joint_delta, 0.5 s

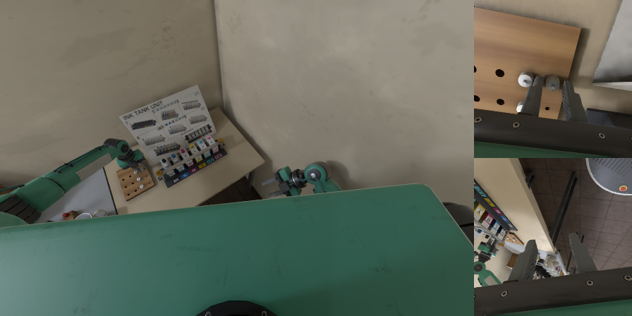R joints -21 24 -4 130 -120 86 -101, 316 -159 184, 4 67 -74, -82 -40 -41, 44. L joints 38 53 -66 71 67 -63 45, 554 480 35, 0 0 -100, 47 -88 0, 26. Torso joints 853. Base. Head -6 61. Camera 119 -6 827, 49 -5 -87, -11 -99 0

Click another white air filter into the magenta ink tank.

L497496500492499505497474 B500500500 E500500
